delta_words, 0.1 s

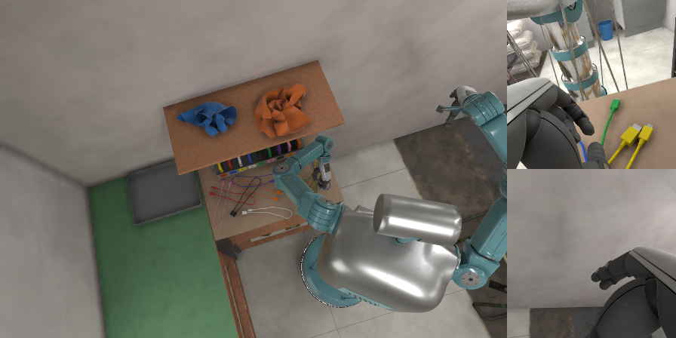R 545 999 528, 0 100 0, 39 0 92, 96, tips 15 -12 123, 21 106 124, 4 106 125. L 169 1613 481, -36 91 -22, -51 0 86, 4, tips 18 -33 106, 18 -61 108, 6 -43 74. Base. Camera 1653, -9 94 33, 100 9 0

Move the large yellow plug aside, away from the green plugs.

R right 0 L left 2 down 4 ccw 4 open 1t500500500i500500499m500500500 B500500500
